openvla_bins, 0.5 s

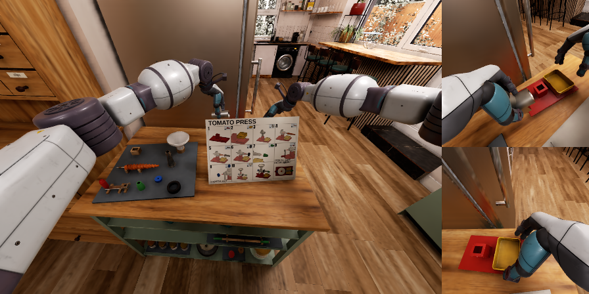R 250 -140 865, -57 72 40, 27 -30 92, 95, tips 21 0 153, 30 116 154, 6 116 155. L -5 -183 803, 16 86 48, -22 51 -83, 38, tips 21 -29 153, 29 -86 154, 6 -87 154. Base. Head -10 41. Camera 593, 0 -76 -66

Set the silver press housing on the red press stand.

128 128 128 128 128 128 204 128 128 128 128 128 128 128 128 128 206 127 152 158 97 139 49 128 128 128 128 128 128 128 128 128 128 128 128 128 128
